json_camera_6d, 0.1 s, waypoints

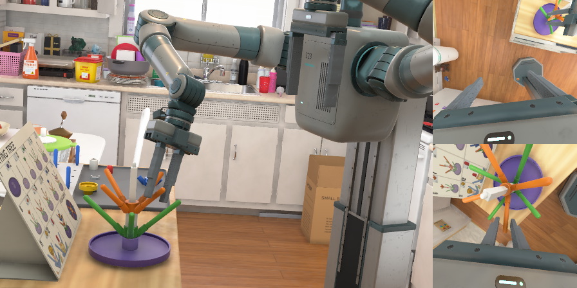R -139 119 1545, -27 95 -17, 80 32 51, 32. L 187 -98 1323, -9 97 22, -42 -23 88, 128. Camera 1519, 9 -97 -22
{"right": {"position": [-0.139, 0.119, 1.545], "rotation": [-0.542, -0.002, 0.841, 0.797, 0.315, 0.514], "gripper": 0.032}, "left": {"position": [0.187, -0.098, 1.323], "rotation": [-0.905, 0.017, -0.426, -0.418, -0.234, 0.878], "gripper": 0.128}}

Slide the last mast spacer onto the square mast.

{"right": {"position": [-0.128, 0.078, 1.554], "rotation": [-0.549, 0.002, 0.836, 0.791, 0.325, 0.519], "gripper": 0.032}, "left": {"position": [0.187, -0.098, 1.323], "rotation": [-0.904, 0.015, -0.426, -0.418, -0.233, 0.878], "gripper": 0.128}}
